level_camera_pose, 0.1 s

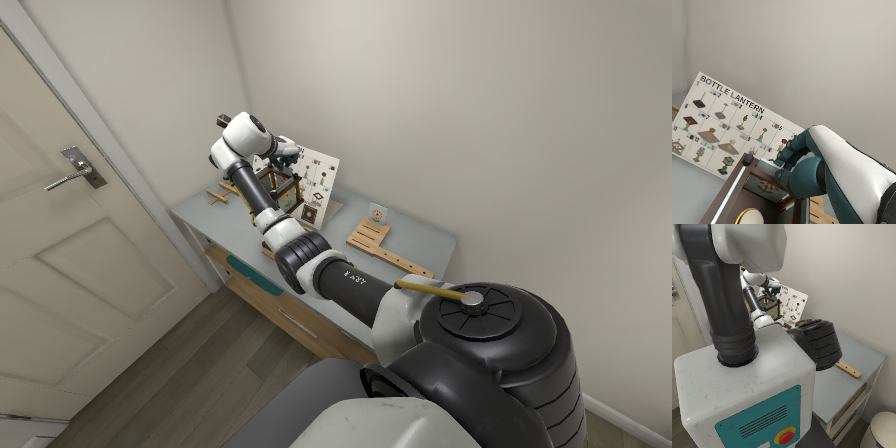R -162 421 635, -8 97 22, 54 -15 83, 0, tips 15 42 124, 24 54 125, 6 54 125, -10 43 56, -22 42 51. Base. Head -41 46. Camera 1476, 1 73 68, 100 -1 0
R459605409492597522554485583000t500500500i500500500m500500500r500500500l500500500 B500500500 E500500

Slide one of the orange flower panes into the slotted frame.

R459606409492597522554486583000t505545469i494477487m498474481r500499501l501499501
